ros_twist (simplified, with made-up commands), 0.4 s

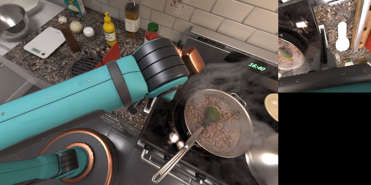R 502 -308 1115, 30 0 -95, 0 100 0, 15. Camera 297 -329 1512, 40 15 -90, 45 -89 5

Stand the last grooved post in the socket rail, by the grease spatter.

twist: {linear: {x: -0.001, y: 0.001, z: -0.021}, angular: {x: 0.00, y: 0.00, z: 0.00}}
gripper: {position: 0.000}
